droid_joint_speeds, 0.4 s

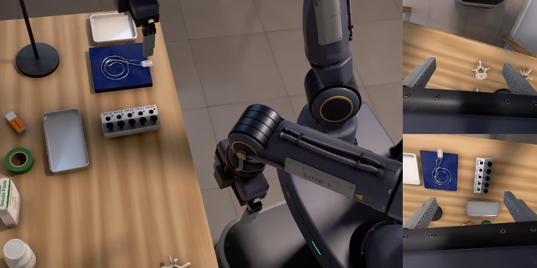R joints 26 13 7 73 -20 88 -19, 422 -450 1129, 0 0 -100, 0 100 0, 110. L joints -43 33 6 88 -17 75 55, 372 -65 1072, 0 0 -100, 0 100 0, 110. Torso joints 515. Camera 665 220 1941, -28 -42 -86, -91 39 11

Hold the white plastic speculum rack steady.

[-0.01, 0.04, 0.00, -0.01, 0.00, 0.01, 0.01, 0.36, -0.03, 0.06, 0.01, -0.04, -0.02, -0.05, 0.00, 0.00, 0.000]
